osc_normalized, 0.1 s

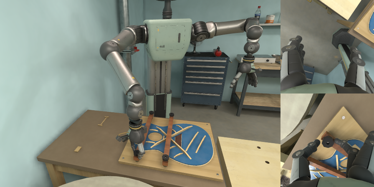R 607 -316 76, 0 0 -100, -94 -35 0, 39, tips 0 -29 145, 23 103 129, 0 27 147, -23 103 129. L 371 414 276, -1 1 -100, 0 -100 -1, 126, tips 0 76 145, 23 -74 147, 0 -74 147, -23 -74 147. Base. Camera 1226 -391 670, -90 15 -41, 17 98 -3

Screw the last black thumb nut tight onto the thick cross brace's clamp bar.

[0.001, 0.001, 0.002, -0.001, 0.003, 0.311, 0.39, 0.000, 0.000, 0.000, 0.000, 0.000, 0.000, 0.000, 0.000, 0.000, 0.000, 0.000, 0.000, 0.000, 0.000, 0.000, 0.000, 0.000, 0.000, -1.00, 0.000, 0.000, 0.000, 0.000, 0.000, 0.000, 0.000, 0.000, 0.000, 0.000, 0.000, 0.000, 0.000, 0.000, 0.000]
